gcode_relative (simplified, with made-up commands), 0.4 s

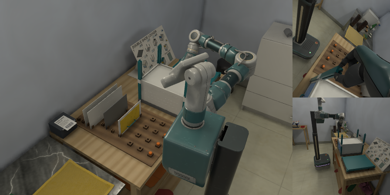R 248 -537 1119, -1 0 -100, 10 100 0, 7, tips 16 31 124, 15 60 126, 7 45 63, -10 43 56, -22 42 51. Base. Camera -119 671 2010, 35 -68 -64, -89 -46 0

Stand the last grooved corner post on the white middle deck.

G91 G1 X-0.1 Y-0.2 Z-6.6 A0.0 B0.0 C0.0 S0.0
M100 (thumb) -1.0 -0.6 0.2
